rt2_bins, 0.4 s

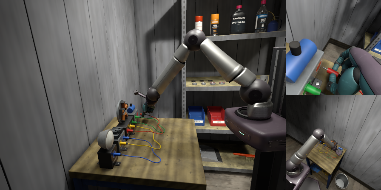R 550 -358 39, 38 -8 -92, -21 -98 0, 1, tips 18 35 106, 18 57 108, 6 45 62, -10 43 56, -22 42 50. Base. Camera 569 699 498, -3 -96 -29, -100 5 -7

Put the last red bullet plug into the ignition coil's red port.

0 135 126 129 128 129 129 254 128 128 128 128 128 128 128 128 128 128 128 128 128 128 128 128 128 128
